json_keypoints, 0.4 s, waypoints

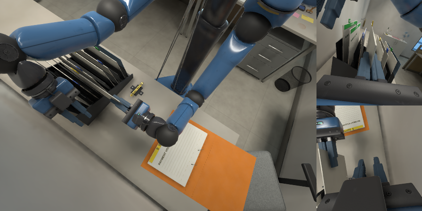R 718 40 324, -7 50 -86, 98 17 2, 22. L 601 41 281, 17 -98 -6, -97 -18 17, 6. Base. Camera 681 260 760, -34 -19 -92, -69 71 11
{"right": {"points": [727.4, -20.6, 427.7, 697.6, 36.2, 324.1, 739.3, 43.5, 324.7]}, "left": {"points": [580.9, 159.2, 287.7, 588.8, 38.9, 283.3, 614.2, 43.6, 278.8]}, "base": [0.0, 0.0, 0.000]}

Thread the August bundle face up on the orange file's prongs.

{"right": {"points": [727.2, -20.4, 427.7, 697.4, 36.4, 324.1, 739.0, 43.8, 324.8]}, "left": {"points": [561.4, 260.0, 287.3, 572.2, 140.2, 283.0, 591.6, 143.7, 279.5]}, "base": [0.0, -0.1, 0.000]}
